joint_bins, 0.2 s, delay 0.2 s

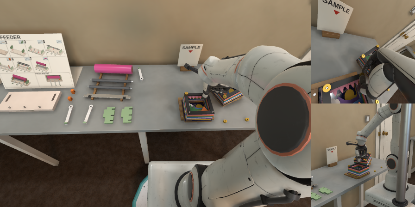R joints 7 -4 135 -60 32 71, 513 -123 861, -1 0 -100, 71 -70 0, 1, tips 24 51 155, 26 84 157, 8 62 105, -14 57 94, -30 55 85. Torso joints 417. Base. Head 0 54. Camera 13 156 1473, 58 0 -81, 0 -100 0

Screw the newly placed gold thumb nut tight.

113 144 111 122 183 165 0 128 127 129 128 129 129 128 128 126 128 128 127 128 128 127 128 128 128 128 128 128
